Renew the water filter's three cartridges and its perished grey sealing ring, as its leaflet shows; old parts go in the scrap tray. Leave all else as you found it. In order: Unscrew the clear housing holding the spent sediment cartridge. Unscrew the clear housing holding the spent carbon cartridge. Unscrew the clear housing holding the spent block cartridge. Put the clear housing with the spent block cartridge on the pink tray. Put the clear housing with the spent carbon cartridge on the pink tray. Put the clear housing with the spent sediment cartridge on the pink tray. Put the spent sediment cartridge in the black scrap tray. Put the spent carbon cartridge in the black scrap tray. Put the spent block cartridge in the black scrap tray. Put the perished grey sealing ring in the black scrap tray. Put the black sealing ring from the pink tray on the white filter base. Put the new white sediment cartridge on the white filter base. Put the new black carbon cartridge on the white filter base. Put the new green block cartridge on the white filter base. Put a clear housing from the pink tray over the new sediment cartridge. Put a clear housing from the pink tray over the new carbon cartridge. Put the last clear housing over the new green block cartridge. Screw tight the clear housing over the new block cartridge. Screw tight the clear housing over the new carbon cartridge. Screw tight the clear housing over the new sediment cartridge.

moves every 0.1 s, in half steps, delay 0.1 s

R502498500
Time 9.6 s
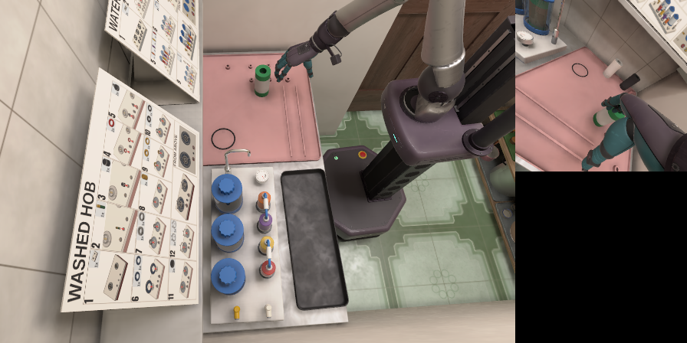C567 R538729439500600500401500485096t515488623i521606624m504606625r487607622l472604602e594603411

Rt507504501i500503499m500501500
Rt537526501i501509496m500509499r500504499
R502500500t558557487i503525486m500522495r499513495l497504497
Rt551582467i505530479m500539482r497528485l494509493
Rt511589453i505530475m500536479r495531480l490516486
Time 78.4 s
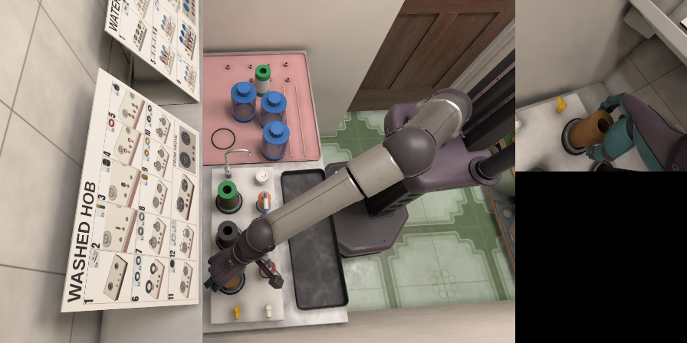C567 R485733269500600500416500445062t515506625i524582625m507583626r490540566l479539559e577638322

Rt500503500i500495500m500495500
Rt500504500i500495500m500495500
R502500502t500504500i500495500m500494500
Rt500499500i499500500m500498500
R502494502t501510499i499495499m500495498r500500499l500500499
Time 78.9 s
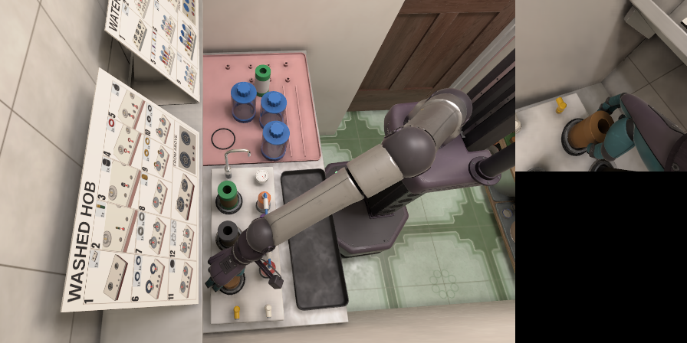C567 R485733269499600500416499445053t515509625i524577626m507577626r490540566l479539559e576638321

R502472504t501522497i499490498m499491497r500500497l500500498
R506444502t502531495i499486498m499487496l501500497
R522418493i499486497r500500497
R545412480t502530494i499483497m500485496r500500497l501501497
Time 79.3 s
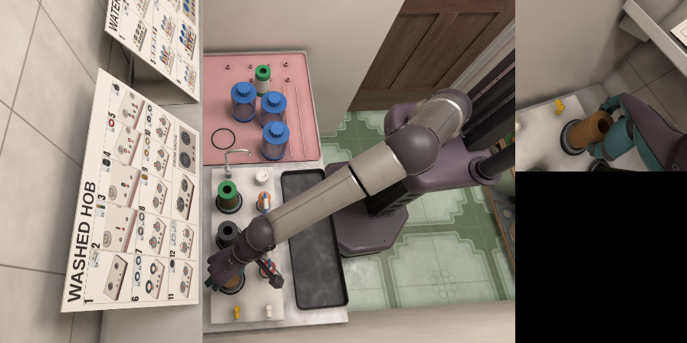C567 R486726269500600499416499445050t515512624i524577625m506576625r490540563l479539557e579634322

R576430463m500484496
R600456452i498483497r500500497l500500498
R618478453r500500497l500500498
R628488461e597462468
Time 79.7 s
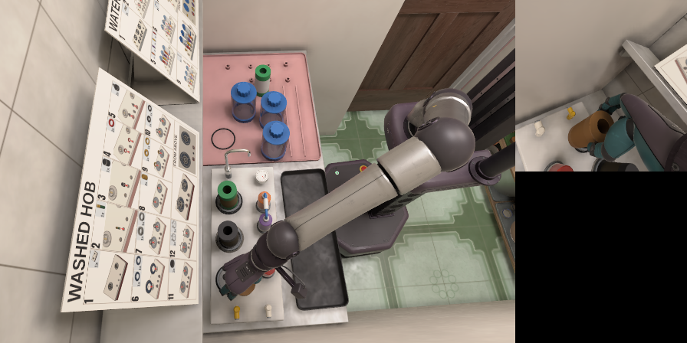C567 R498717262499600499416499445049t515511624i524576625m506575625r490540560l479539554e588627320

R633498481e599460478
R634506498t501531494m500486496r500501498l500501498e596458490
R633514515e588458504
R633520527e584460509
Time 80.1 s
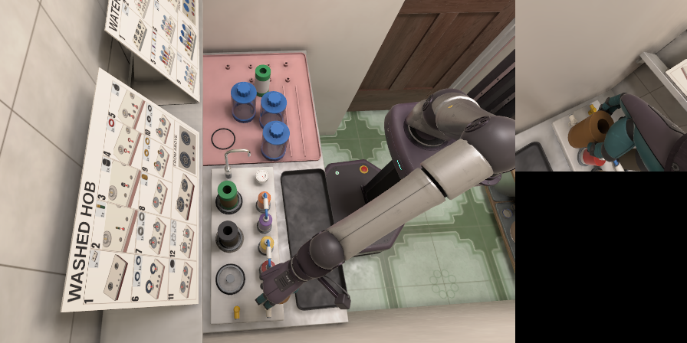C567 R521717259499600499416499445049t515511624i524576625m506575625r490541557l479540552e604620317

R631528533t502531494r499501499l500501499e580466511
R629534537e574472511
R621546537e564484505
R607560534r500502499l500501500e548496494
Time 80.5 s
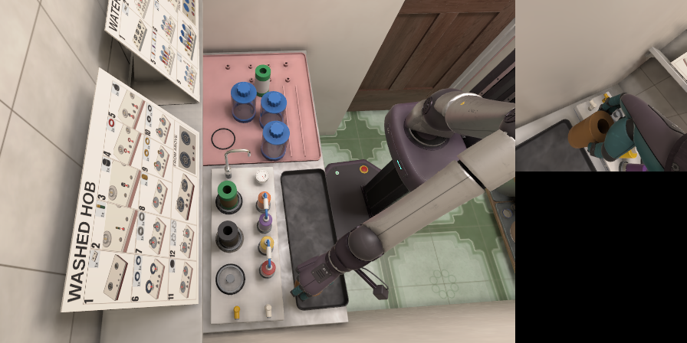C567 R545724265499600499416499445049t515511624i524576625m506575625r490542556l478541551e621612319

R573578525e513516479
R541588516e481530467
R514580509
R506562504500500498500
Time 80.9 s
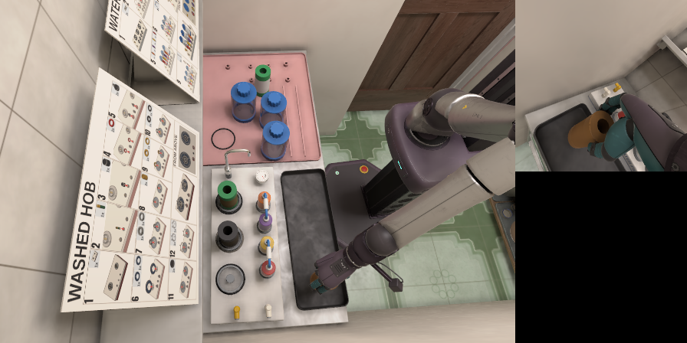C567 R555738268499600500416499445049t515511624i524576625m506575625r490543556l478542551e620616315

R502534502
R502514502
hold
hold
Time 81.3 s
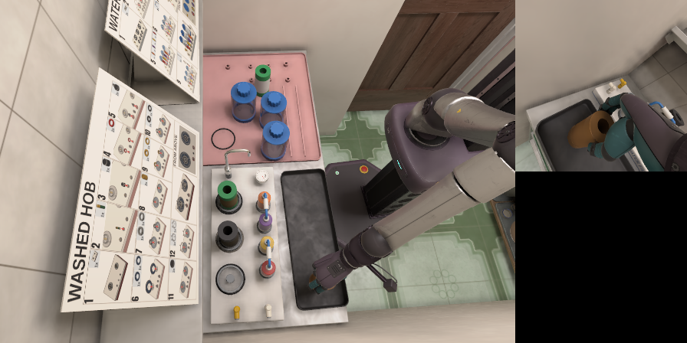C567 R555742268500600500416500445049t514511624i524576625m506575625r490543556l478542551e618618314

Rt502523497i499488498m500489497
R502494502t501508499i500496499m500496499
R502472502t500499500i500501500m500501500
R500444504t500497500i500503500m500503500
R488412509t500496500i500505500m500505500
R471396517t500486499i499519499m500519499r500498504l501498503
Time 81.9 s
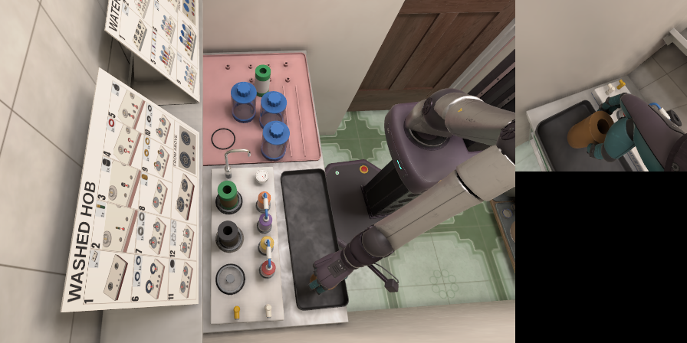C567 R555739268500600500416500445054t515508624i524578625m506577626r490543556l478542551e620616316

R441404532t500490500i499516500m500517500l500499503
R412420542t500494500m500512500r500498507l500499504
R392440552i500502500m500503500r500500504l500499502
R384450555t500502500r500500503l501498504
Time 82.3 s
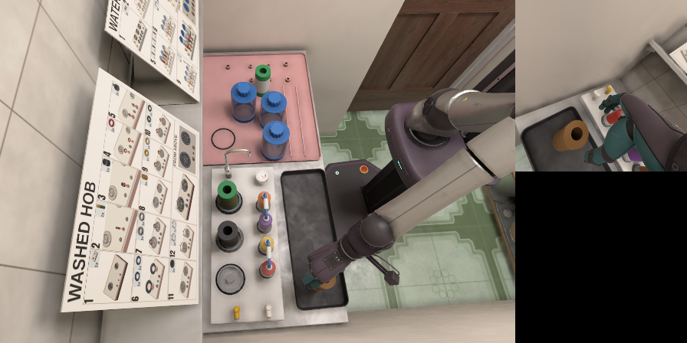C567 R546723272500600500416500445082t515497624i523595625m506595625r490541560l478541554e619608325

R380464557r500500502
R377474559r500500502l501499503
R375488559r500500502
R375498559r500500502l500500502
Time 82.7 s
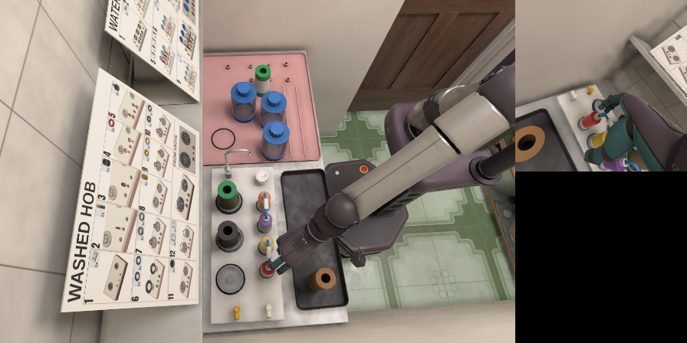C567 R523716282500600500416500445080t515499624i524594625m507595625r490541564l479539558e601608335

R376508557
R378516557r500499501
R380522557
R386526557e415552527
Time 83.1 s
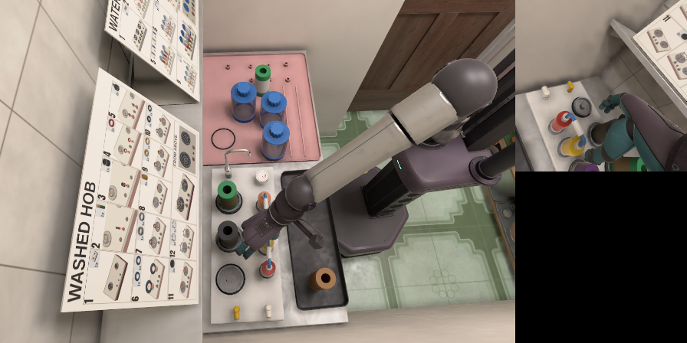C567 R501717291500600500416500445080t515499624i524594625m507595625r490540566l478539560e585614341

R404526550
R426524541
R457514526
R479506515
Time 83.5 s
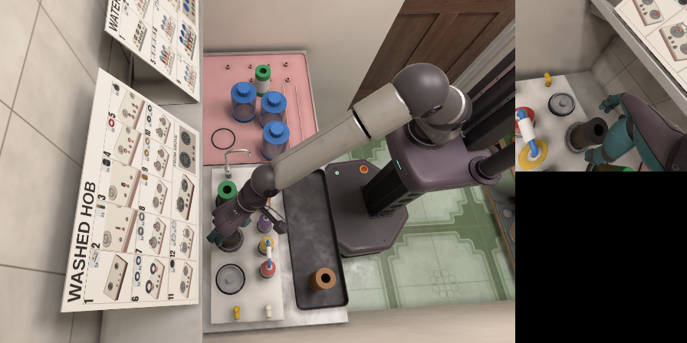C567 R486722299501600500416500445080t515499624i524594625m507595625r490540566l478539560e576620344

hold
hold
hold
R502516502t500506500i500495500m500495500
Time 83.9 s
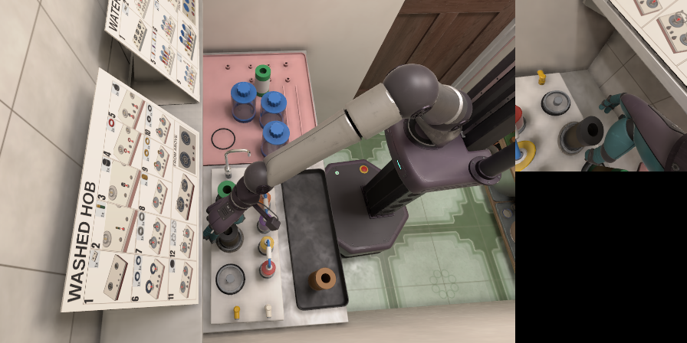C567 R483723300500600500416500445080t515499624i524594625m507595625r490540566l478539560e574622345

R502532502
R502546502i500495500m500495500
R502546502t500505500i500495500m500495500
R504536502t500505500i500495500m500495500
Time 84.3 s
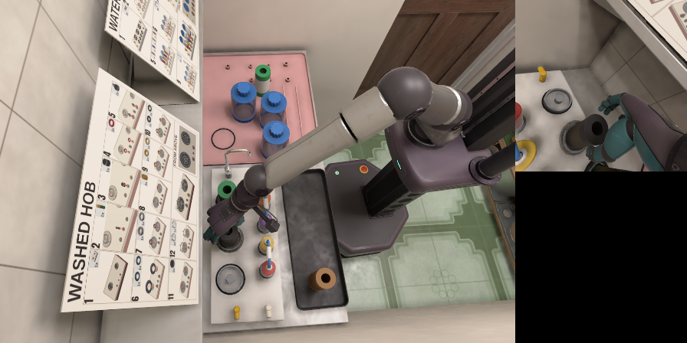C567 R483729300500600500416500445068t515506624i524588625m506589625r490540566l478539560e571625345

R504524502t500505500i500495500m500495500
R502514502t500505500i500495500m500495500
Rt500505500i500495500m500495500
R500502502t500499500i500495500m500495500
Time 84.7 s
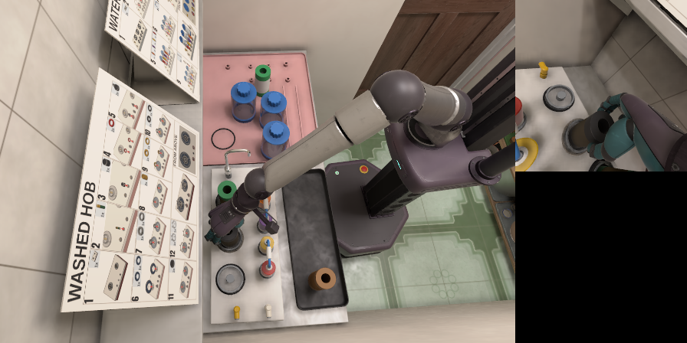C567 R484733300500600500416500445056t515511624i524582625m506582625r490540566l478539560e569626345

Rt500499500i500495500m500495500
R502500502i500495500m500495500
Ri500501500m500495500
R504500502t501507500i500498500m500498499
R504496502t501519498i499493499m500494498r500500498l501501498
R502472502t502529495i499487498m500489496r500500497
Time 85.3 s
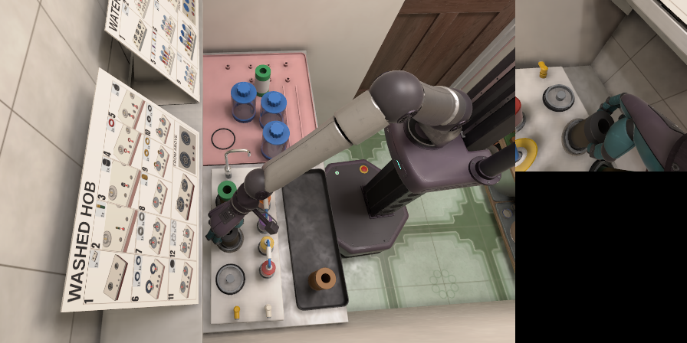C567 R484733300500600500416500445052t515511624i524578625m506578625r490540566l479539559e569627345

R504442502t502530494i499486497m499487496l501500497
R516406503500502502500t502530494i499484497m499484496r500500497l501500497
R536386503r500500497
R558380504500504502500m500485496r500500497l500500498
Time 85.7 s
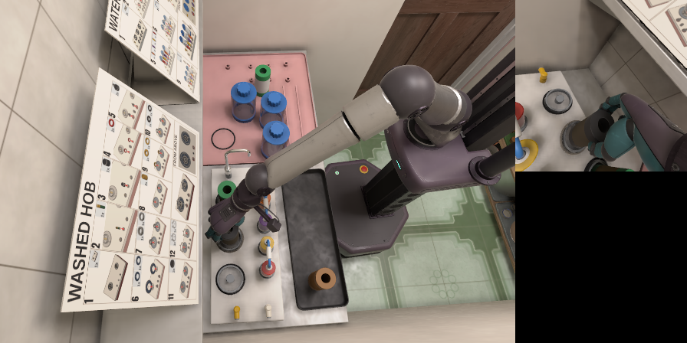C567 R486721300499600500416499446050t515512624i524577625m506577625r490540562l479539556e576619345

R574382505500504500500r500500497l500500498
R582386507
R586390508r500501497l500501498
R596406508
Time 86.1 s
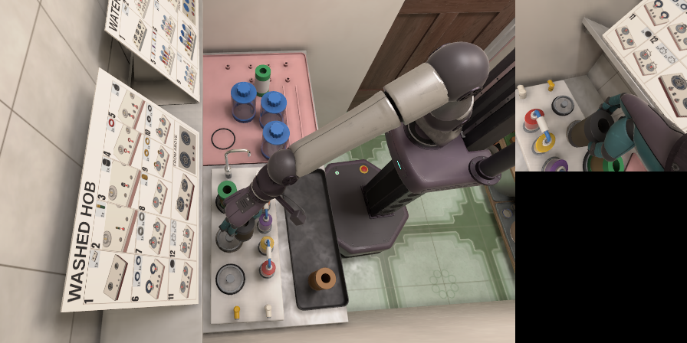C567 R497704301499600500415499447050t515512624i524577625m506577625r490540559l479539554e588609346

R610428507
R620468503r499501499l500501498
R626504497
R623540489500498498500
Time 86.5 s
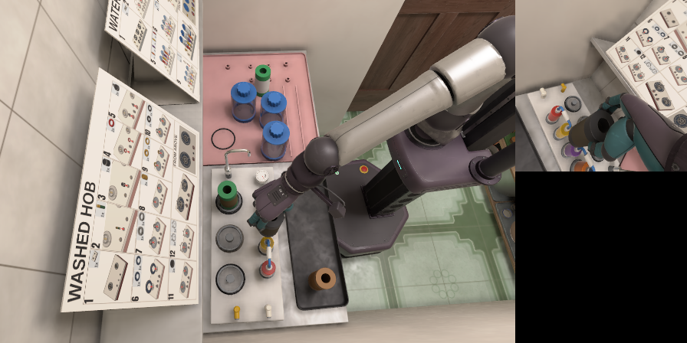C567 R518694301499600499415499448050t515512624i524577625m506577625r490541557l478541551e609598352

R615562481r500501499l500501499
R603580476
R595588472502498500500
R591596470
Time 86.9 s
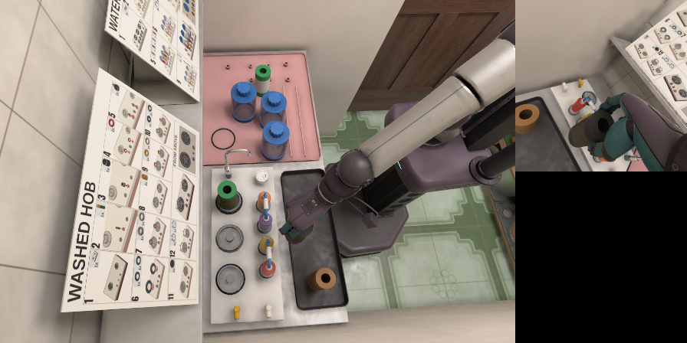C567 R534704298500600499415499447050t515512624i524577625m506577625r490542556l478542551e615597351

R585598467500498500500
R577604469
R567608473500498500500
R547608484
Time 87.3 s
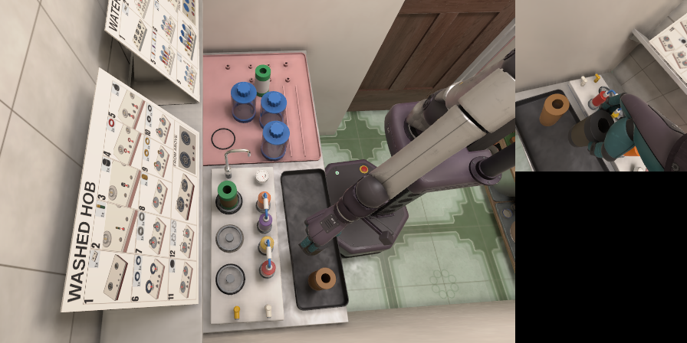C567 R548722292500600500416500446050t515512624i524577625m506577625r490542556l478542551e616600341

R528604493e444548440
R510584500e442544456
R504560502e453536470
R502532502e475522483
